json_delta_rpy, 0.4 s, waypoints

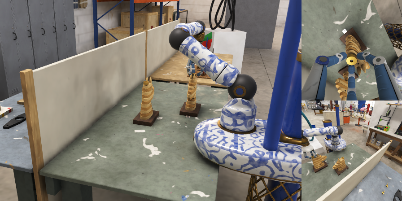R 307 -406 222, 0 1 -100, -37 93 1, 32, tips 0 -23 147, 19 12 147, -23 12 148. Base. Camera 113 1154 627, 26 -90 -35, -96 -28 3

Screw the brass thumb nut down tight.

{"arm": {"position": {"x": 0.2, "y": -0.1, "z": 4.1}, "grip": 0.23, "thumb": {"thumb_x": 0.0, "thumb_y": -1.0, "thumb_z": 0.0}, "index": {"index_x": 1.3, "index_y": 0.5, "index_z": 0.0}, "middle": {"middle_x": 1.6, "middle_y": -0.3, "middle_z": -1.0}}, "base": {"forward": -0.1, "left": 0.0, "turn_left": 0.0}}
